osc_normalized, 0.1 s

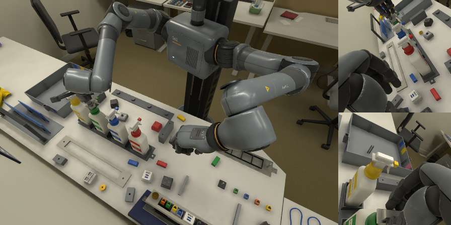R 642 -121 250, 0 -1 -100, -30 -96 1, 12, tips 11 30 124, 24 53 123, 6 64 127, -13 41 60. L 552 358 330, 1 -1 -100, -36 93 -2, 35, tips 17 -21 124, 26 -73 125, 6 -73 124, -13 -40 66. Base. Camera 755 463 794, -45 -41 -79, -67 74 0

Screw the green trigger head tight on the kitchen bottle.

[0.000, 0.000, 0.000, 0.000, 0.000, 0.000, 0.72, -0.001, -0.011, 0.000, 0.000, 0.010, 0.000, 0.000, 0.010, 0.000, 0.000, 0.000, 0.000, 0.000, 0.000, 0.000, 0.000, 0.000, 0.000, 0.29, 0.000, 0.000, 0.000, 0.000, 0.000, 0.000, 0.000, 0.000, 0.000, 0.000, 0.000, 0.000, 0.000, 0.000, 0.000]
